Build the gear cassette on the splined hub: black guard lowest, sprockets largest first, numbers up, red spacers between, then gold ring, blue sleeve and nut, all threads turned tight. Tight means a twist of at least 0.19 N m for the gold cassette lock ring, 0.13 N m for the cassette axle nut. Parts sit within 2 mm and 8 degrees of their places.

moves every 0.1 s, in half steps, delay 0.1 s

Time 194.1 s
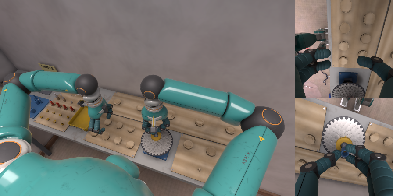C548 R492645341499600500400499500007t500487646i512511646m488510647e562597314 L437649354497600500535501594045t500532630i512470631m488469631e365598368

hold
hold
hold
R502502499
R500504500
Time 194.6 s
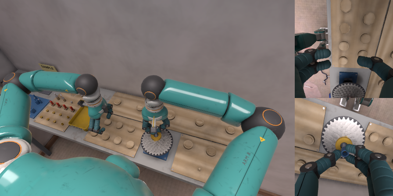C548 R492645341498600500400498500007t500487646i512511646m488510647e562598314 L436649354497600500535501594045t500532630i512470631m488469631e365598368

R500506500
R500508500
R500508500
R500514500
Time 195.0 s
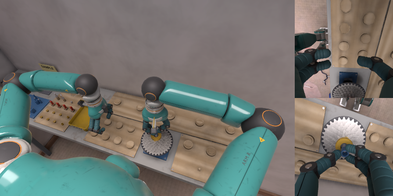C548 R492646341498600500400498500007t500487646i512511646m488510647e562598313 L436649354497600500535501594045t500532630i512470631m488469631e365598368

R500520500
R500524500
R500522500
R500514500
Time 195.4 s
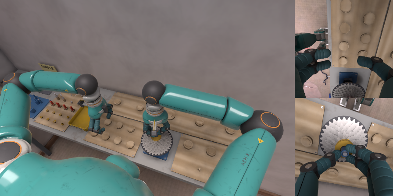C548 R492651341498600500400498500007t500487646i512511646m488510647e563601313 L436649354497600500535501594045t500532630i512470631m488469631e365598368

hold
hold
Rt500504498i500497499m500497499
Rt500501500i500499500m500499500
Rt500499500i500501500m500501500
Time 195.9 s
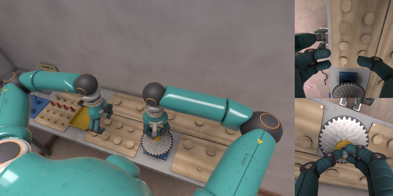C548 R492652341498600500400498500007t500487646i512511646m488510647e563602313 L436649354497600500535501594045t500532630i512470631m488469631e365598368

Rt500498500i500502500m500502500
Rt500496500i500503500m500503500
Rt500495500i500504500m500504500
Rt500493500i500506500m500507500
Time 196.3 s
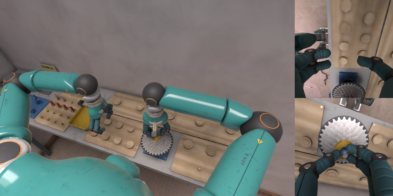C548 R492652341498600500400498500011t500485646i512513647m488513647e563602313 L436649354497600500535501594045t500532630i512470631m488469631e365598368

Rt500494500m500505500
Rt500497500i500503500
Rt500501500
hold
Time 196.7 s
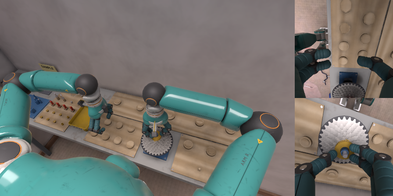C548 R492652341498600500400498500023t500479646i512519647m488519647e563602313 L436649354497600500535501594045t500532630i512470631m488469631e365598368

R500496500
R500490500
R500482500
R500474500
R500470500
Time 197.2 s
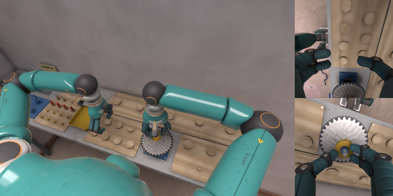C548 R492650341498600500400498500022t500480646i512519647m488519647e563601313 L436649354497600500535501594045t500532630i512470631m488469631e365598368

R500472500
R500484500
hold
hold
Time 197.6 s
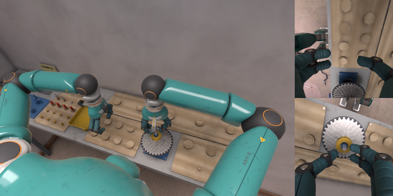C548 R492644341498600500400498500022t500480646i512519647m488519647e562598313 L436649354497600500535501594045t500532630i512470631m488469631e365598368

Rm500501500
Rt500492503i500508502m500508502
Rt500478505i500526505m500526505
Rt500457503i500538503m500541503
Rt500457498i500545497m500541498
Rt500467494i500532495m500531494
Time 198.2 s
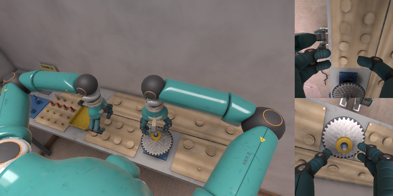C548 R492644341498600500400498500068t500457651i512542652m488543652e562598313 L436649354497600500535501594045t500532630i512470631m488469631e365598368

Rm500517495
hold
hold
hold
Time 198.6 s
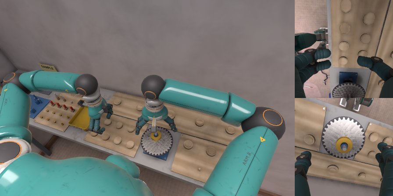C548 R492644341498600500400498500126t500425645i512573647m488573647e562598313 L436649354497600500535501594045t500532630i512470631m488469631e365598368

R514494493t500505500i500496500m500496500
R532490484500504500500t500513501i500488500m500488500
R555496471500522500500t500513500m500488500
R574508462499542498500t500510500i500490500m500489500
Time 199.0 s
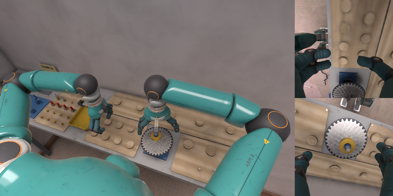C548 R496643339498600500400498501120t500431646i512568647m488568647e565597311 L436649354497600500535501594045t500532630i512470631m488469631e365598368

R580526458497552499500t500507500i500490500m500489500
R581540460498552501500t500505500i500490500m500489500
R580550462500552500500t500505500i500490500m500489500
R576552464499552498500t500506500i500490500m500489497
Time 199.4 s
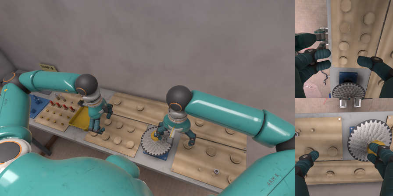C548 R513648330499600500407499536094t500442646i512554647m488553647e579598294 L436649354497600500535501594045t500532630i512470631m488469631e365598368

R575552462497552499500t500507499i500489495m500489492
R575552462500550500500t500508500i500489492m500487487
R576552464500550500500t500509498i500487485m500488487e526490407
R576552464499552498500t500509495i500489488m500489492e518484415
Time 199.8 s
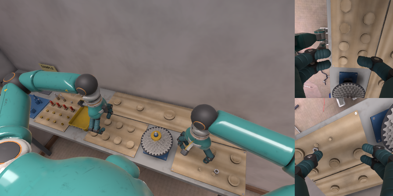C548 R529660322499600501428499570071t500450646i512540643m488537639e587600273 L436649354497600500535501594045t500532630i512470631m488469631e365598368

R572550465499552498500t500509491i500490492m500490496
R567544469500550500500t500510488i500491497m500494499
R552536474498552501500t500511489i500494499m500494499
R534524483500548500500t500509493i500495500m500495500
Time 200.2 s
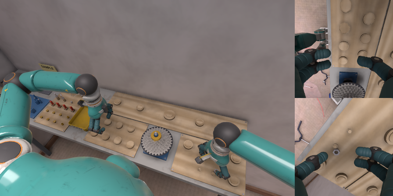C548 R545671314500600500461500592046t500463637i512527631m488525631e590597255 L436649354497600500535501594045t500532630i512470631m488469631e365598368

R518512491500530500500t500507497i500495500
Rt500505499
Rt500505500
Ri500500499
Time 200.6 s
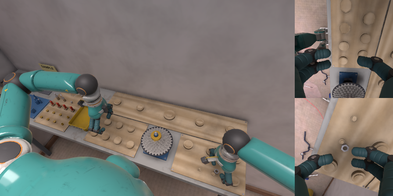C548 R550674311500600500483500599030t500473629i512521631m488520631e590595251 L436649354497600500535501594045t500532630i512470631m488469631e365598368

R498502501500500500500t500503500i500499500
R501516502500504500500t500501500m500498500
R501532502500508500500t500502499i500497500m500497499
R501538502500510500500t500501500i500499500m500499500
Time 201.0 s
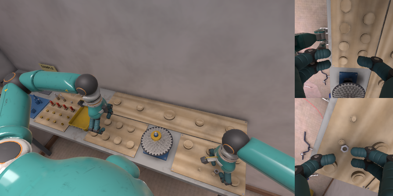C548 R550675311500600500484500599025t500477630i512519630m488520631e590596251 L436649354497600500535501594045t500532630i512470631m488469631e365598368

R503538501500508500500t500502500i500501500m500501500
R502532499
R500526500
R498514501
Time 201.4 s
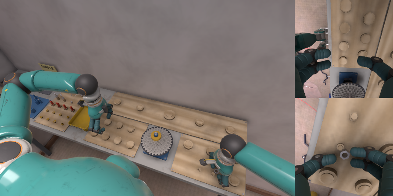C548 R550683311500600500490500599023t500479629i512519630m488519631e590601253 L436649354497600500535501594045t500532630i512470631m488469631e365598368

R500504500
hold
hold
Rt500504501i500495500m500495500
hold
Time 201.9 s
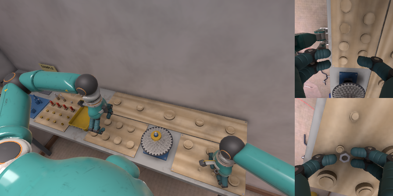C548 R550685311500600500490500599023t500479629i512519630m488519630e590602253 L436649354497600500535501594045t500532630i512470631m488469631e365598368

hold
Rt500503500i500495500m500495500
hold
Rt500503501i500495501m500495501
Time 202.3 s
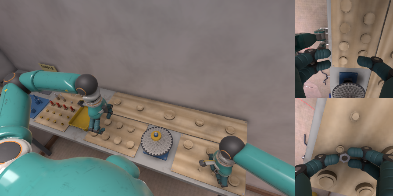C548 R550685311500600500490500599013t500484629i512513630m488513630e590602253 L436649354497600500535501594045t500532630i512470631m488469631e365598368

Rt500499500i500501500m500501500
Rt500500499i500500499m500500499
R500504500
Rt500502500i500498500m500498500
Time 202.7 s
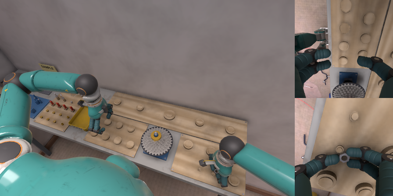C548 R550685312500600500490500599011t500484628i512512630m488512630e590602253 L436649354497600500535501594045t500532630i512470631m488469631e365598368

hold
hold
R499498498
R499494498
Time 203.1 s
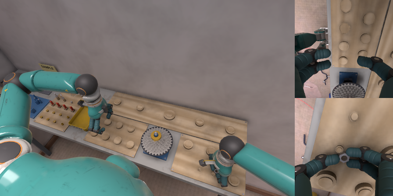C548 R550685312500600500490500599010t500484628i512512630m488512630e590602253 L436649354497600500535501594045t500532630i512470631m488469631e365598368

R498482501
R496468501t500502499i500497499m500498499
R489462504500478500500
R476462511500440500500
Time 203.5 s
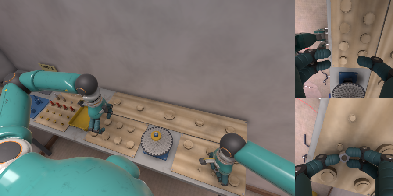C548 R549680312500600500487500599010t500485629i512512631m488511630e590600253 L436649354497600500535501594045t500532630i512470631m488469631e365598368

R464464518499412498500t500502500i500498499
R458466520499404498500e498500541
R459468521500404500500
R458470520500404500500t500502499
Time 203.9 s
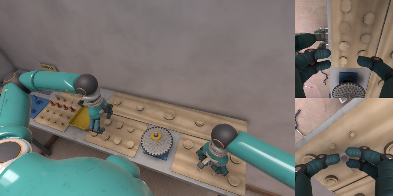C548 R541672316500600500430500571010t500485629i512511631m488511630e590599259 L436649354497600500535501594045t500532630i512470631m488469631e365598368

R458472520502404499500
R458470520502404499500
R459470521501404497500
R457470522499404498500
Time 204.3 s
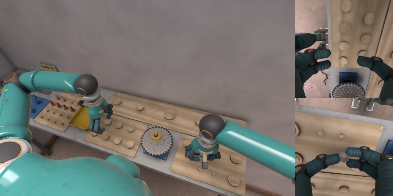C548 R532665320500600500400500506009t500485629i512511631m488511630e588600269 L436649354497600500535501594045t500532630i512470631m488469631e365598368

R456470520500402500500e485494552
R458472520502404499500
R458470520502402499500
R458470520500404500500
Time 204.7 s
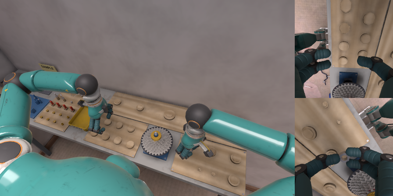C548 R523659325500600500423500437009t500485629i512511631m488511630e585600280 L436649354497600500535501594045t500532630i512470631m488469631e365598368

R459470521502402499500
R456470520502402499500
R456470520502404499500
R456474520502404499500
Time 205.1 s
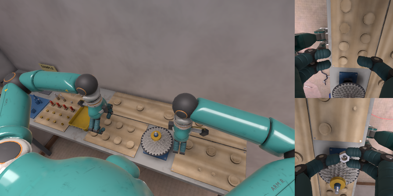C548 R514652330500600500486500401009t500485629i512511631m488511630e580599292 L436649354497600500535501594045t500532630i512470631m488469631e365598368

R455478523502402499500e467492548
R453484524502402499500
R453490524502404499500
R451496524502404499500
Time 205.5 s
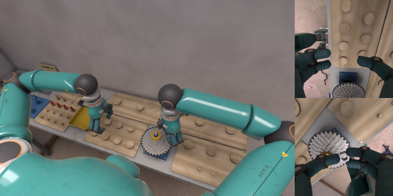C548 R504648335500600500556500417009t500485629i512511631m488511630e573598303 L436649354497600500535501594045t500532630i512470631m488469631e365598368

R451498524502426499500
R451502522500464500500
R460508519m500499500
R479516512
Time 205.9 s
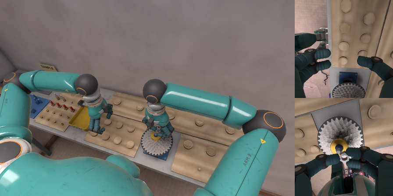C548 R493648340500600500586500449009t500485629i512511631m488511630e563600313 L436649354497600500535501594045t500532630i512470631m488469631e365598368

R495518504
R500510500
hold
hold
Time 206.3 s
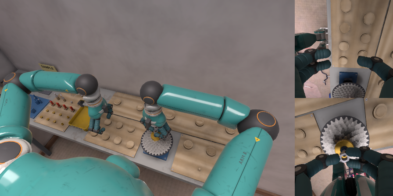C548 R492650341500600500586500449009t500485629i512511631m488511631e561602315 L437649354497600500535501594045t500532630i512470631m488469631e365598368

R501502497
R501504497
R502506499
R500506500
R500508500
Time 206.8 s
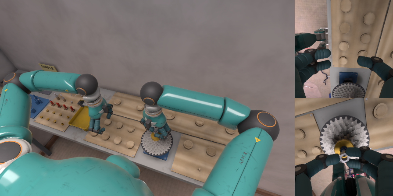C548 R492651341500600500586500449009t500485629i512511631m488511631e561602314 L436649354497600500535501594045t500532630i512470631m488469631e365598368

R500508500
R500508500
R500508500500504500500
R500506500500522500500
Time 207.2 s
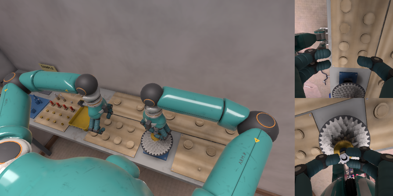C548 R492653341500600500586500449009t500485629i512511631m488511631e561603314 L436649354497600500535501594045t500532630i512470631m488469631e365598368

R500502500500548500500
R500502500498580501500
R500502500498604501500
R500500500498614501500m500498499e502494499
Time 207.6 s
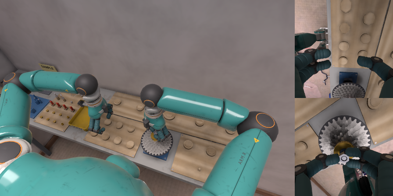C548 R492653341500600500562500422009t500485629i512511630m488511631e561604314 L436649354497600500535501594045t500532630i512470631m488469631e365598368

R500500500498618501500
R500500500498616501500
R503500501499618503500
R503500501499618503500
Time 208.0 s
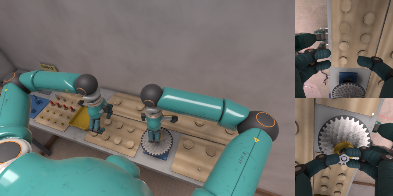C548 R492654341501600500480500402009t500485629i512511630m488511630e561603314 L436649354497600500535501594045t500532630i512470631m488469631e365598368

R500500500498616501500
R500500500496618501500
R500500500496616501500
R500500500498616501500
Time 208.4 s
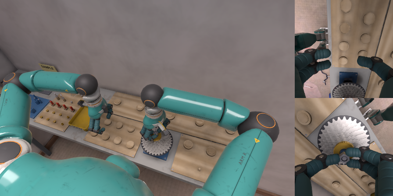C548 R492654341500600500411500454009t500485629i512511630m488512631e562603314 L436649354497600500535501594045t500532630i512470631m488469631e365598368

R501500502498616501500
R503500501498616501500e502494499
R502500499498618501500
R502500499498618501500
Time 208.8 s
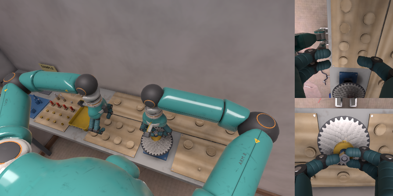C548 R492654341500600500408500539009t500485629i512511630m488512631e562603314 L436649354497600500535501594045t500532630i512470631m488469631e365598368

R503500501498618501500t500503499m500497499
R503500501498618501500
R503500501498618501500
R503500501498618501500
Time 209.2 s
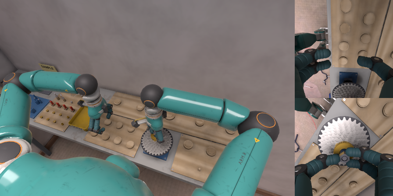C548 R492654340500600500472500596009t500485629i512511630m488511631e562603314 L436649354497600500535501594045t500532630i512470631m488469631e365598368

R502500499496618501500
R502500499498618501500
R503500501498618501500
R502500499498616501500e501494497
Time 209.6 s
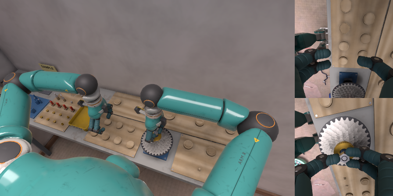C548 R492654341500600500557500582009t500485629i512511631m488511631e561603314 L436649354497600500535501594045t500532630i512470631m488469631e365598368

R502500499498614501500
R502500499498596501500
R502500499499570503500
R502500499498538501500
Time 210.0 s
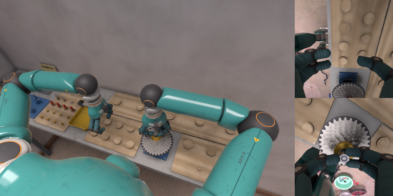C548 R492654341500600500599500514009t500485629i512511630m488511631e561603314 L436649354497600500535501594045t500532630i512470631m488469631e365598368

hold
R502500499500502500500
hold
hold
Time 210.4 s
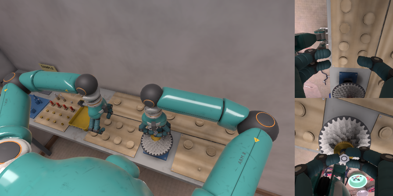C548 R492654341500600500600500497009t500485629i512511630m488511631e561603314 L436649354497600500535501594045t500532630i512470631m488469631e365598368

R500500500500498500500t500502499i500499500m500498499
R500500500500494500500t500501500m500499500
R499500498500482500500t500499500i500501500m500501500
R499500498500466500500t500498500i500502500m500502500
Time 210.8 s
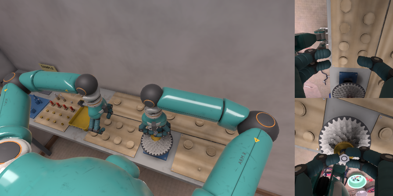C548 R492654341500600500600500500009t500485630i512511631m488511631e561603314 L436649354497600500535501594045t500532630i512470631m488469631e365598368

R500500500502436499500t500496500i500504500m500504500
R500500500502406499500t500495500i500505500m500505500
R500500500502394499500t500497500i500506500m500507500
R500500500502390499500t500499500i500504500m500505500
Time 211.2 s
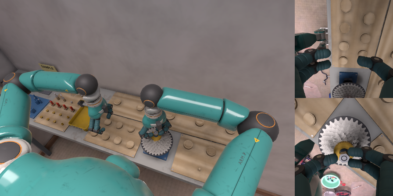C548 R492654341500600500585500552018t500480630i512515631m488515631e561603314 L436649354497600500535501594045t500532630i512470631m488469631e365598368

R500500500502390499500m500502500
R500500500502390499500t500501500
R502500499502390499500e502494499
R502500499502388499500
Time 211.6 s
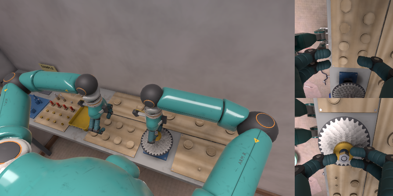C548 R492654341500600500518500598021t500480630i512518631m488519631e561603314 L436649354497600500535501594045t500532630i512470631m488469631e365598368

R500500500502390499500
R500500500502390499500
R500500500502392499500
R500500500502392499500
